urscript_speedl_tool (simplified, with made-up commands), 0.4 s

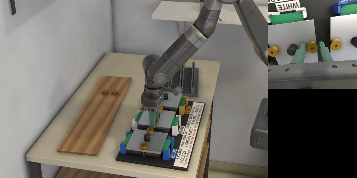R 56 882 1410, 0 100 0, -30 0 -95, 34. Base. Camera 948, -1 47 88, 100 2 0

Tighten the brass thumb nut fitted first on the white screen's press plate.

speedl(in_tool([0.000, 0.000, -0.001, 0.00, 0.00, -2.01]), a=5)
rq_move(177)
set_base([0.000, 0.000, 0.000])
